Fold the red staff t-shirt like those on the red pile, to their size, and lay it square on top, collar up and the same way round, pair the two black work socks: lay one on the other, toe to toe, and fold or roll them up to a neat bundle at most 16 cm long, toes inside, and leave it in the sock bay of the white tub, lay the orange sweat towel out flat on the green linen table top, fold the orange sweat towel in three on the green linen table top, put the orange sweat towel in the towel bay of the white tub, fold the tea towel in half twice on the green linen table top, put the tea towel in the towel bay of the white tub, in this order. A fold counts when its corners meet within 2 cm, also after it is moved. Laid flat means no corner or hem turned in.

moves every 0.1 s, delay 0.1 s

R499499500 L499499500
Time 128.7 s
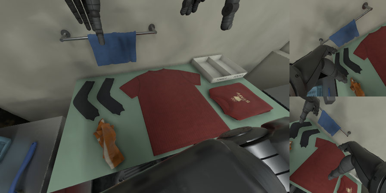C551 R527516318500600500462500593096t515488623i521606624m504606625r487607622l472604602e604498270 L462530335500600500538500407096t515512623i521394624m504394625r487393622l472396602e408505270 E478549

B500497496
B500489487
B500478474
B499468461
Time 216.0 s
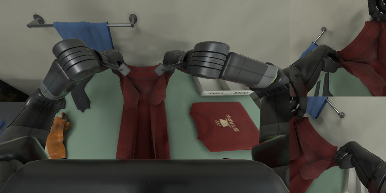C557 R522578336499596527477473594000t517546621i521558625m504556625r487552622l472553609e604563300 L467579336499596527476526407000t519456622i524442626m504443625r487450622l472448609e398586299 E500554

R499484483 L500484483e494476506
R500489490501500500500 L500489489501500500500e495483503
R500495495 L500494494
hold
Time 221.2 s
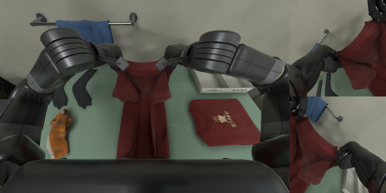C557 R521573336499596529477471593000t517546621i521558625m504556625r487552622l472553609e603560301 L467573337500596529476528407000t519456622i524442626m504443625r487450622l472448609e395576301 E500554

R500499512 L499499512 B488500499
R500499513 L499499512 B488500499
R500499513 L499499513 B487500500
R500498513 L500499513 B486500500
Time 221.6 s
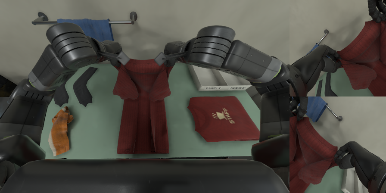C557 R521573341499596529477471593000t517546621i521558625m504556625r487552622l472553609e602560301 L467573342499596529476528407000t519456622i524442626m504443625r487450622l472448609e395576301 E500554

R500498514e501497500 L500499514 B485500500
R500498514 L500498514 B485500500
R500499515 L500498515 B485500500
R500499516 L500499516 B484500500
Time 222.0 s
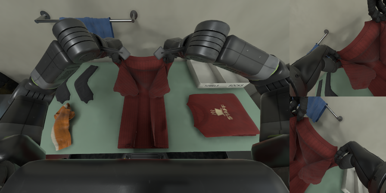C557 R521573346499596529477471593000t517546621i521558625m504556625r487552622l472553609e602560301 L467573347499596529476528407000t519456622i524442626m504443625r487450622l472448609e396576301 E500554

R500500517 L499499517 B484500500
R500498516 L499499516 B484500500
R500499517 L500499517 B483500499
R500499517 L500499517 B482500499
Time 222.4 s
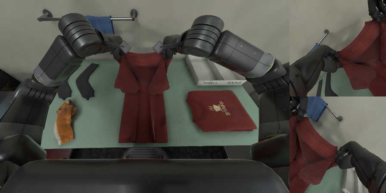C557 R521573354499596529477471593000t517546621i521558625m504556625r487552622l472553609e601560302 L467573354499596529476528407000t519456622i524442626m504443625r487450622l472448609e397576302 E500554

R500499517 L500498517 B482500500
R500498517 L500498517 B482500500
R500498518 L500499517 B482500500
R500499518 L499499518 B482500500
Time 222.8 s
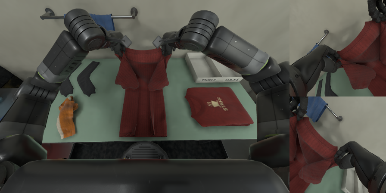C556 R521573361499596529477471593000t517546621i521558625m504556625r487552622l472553609e599561304 L467573361500596529476528407000t519456622i524442626m504443625r487450622l472448609e398576303 E500554

R500499518 L499499518 B482500500
R500499518 L499499518 B483500500
R500499518 L500499518 B482500499
R500499518 L500498518 B482500500
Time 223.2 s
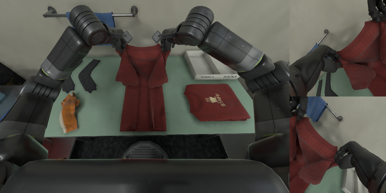C557 R521573368499596529477471593000t517546621i521558625m504556625r487552622l472553609e597561305 L467573368500596529476528407000t519456622i524442626m504443625r487450622l472448609e400576305 E500554

R500498517 L500498517 B482500500
R500498517 L499498517 B483500500
R500499518 L499499517e504495504 B483500499
R500499517e494496504 L500499517 B483500500
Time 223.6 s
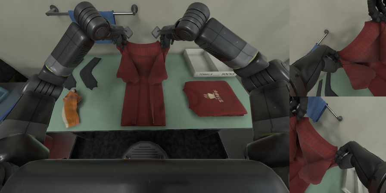C557 R521573375499596529477471593000t517546621i521558625m504556625r487552622l472553609e595561306 L467573376499596529476528407000t519456622i524442626m504443625r487450622l472448609e403575306 E500554

R500499516 L500499517 B483500500
R500498515 L500498516 B484500500
R500498515 L499498515 B485500499
R500498516 L500499515 B485500500
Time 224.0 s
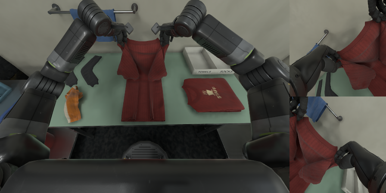C557 R521573382499596529477471593000t517546621i521558625m504556625r487552622l472553609e592560308 L467573383500596529476528407000t519456622i524442626m504443625r487450622l472448609e405573308 E500554

R500499515 L499499515 B485500500
R500499514 L499499514 B485500500
R500498512 L500498512 B486500500
R500498512 L500498512 B487500500
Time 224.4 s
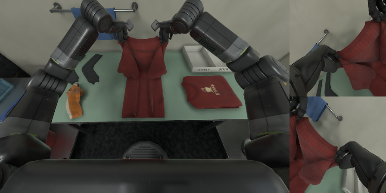C557 R521573388499596529477472593000t517546621i521558625m504556625r487552622l472553609e589560308 L467573388499596529476528407000t519456622i524442626m504443625r487450622l472448609e407572308 E500554

R500499513 L500498512 B488500500
R500498512 L500499512 B489500500
R500499511 L500500511 B489500500
R500498510 L499499510 B490500499
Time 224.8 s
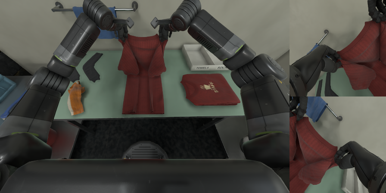C557 R521573393499596529477471593000t517546621i521558625m504556625r487552622l472553609e587559310 L467573393500596529476528407000t519456622i524442626m504443625r487450622l472448609e410571310 E500554

R500498508 L499498508 B490500499
R500498507 L500498507 B491500500
R500499507 L500498507 B492500500
R500499507 L500498506 B493500500
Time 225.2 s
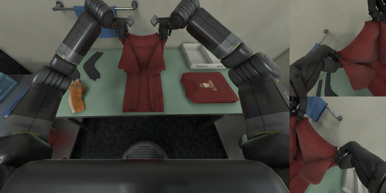C557 R521573397499596529477471593000t517546621i521558625m504556625r487552622l472553609e584559311 L467573397500596529476528407000t519456622i524442626m504443625r487450622l472448609e412570311 E500554

R500499506 L500499506500499500500 B494500500
R500499504 L500499504 B495500500
R500499503 L500499503 B496500500
R500499503 L500499503 B497500500
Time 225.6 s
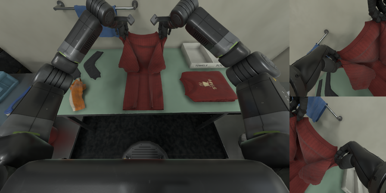C557 R521573400499596529477471593000t517546621i521558625m504556625r487552622l472553609e583559312 L467573400499596529477528407000t519456622i524442626m504443625r487450622l472448609e413569312 E500554

B498500500
R500498501 B498500500
L499499500
L499498499
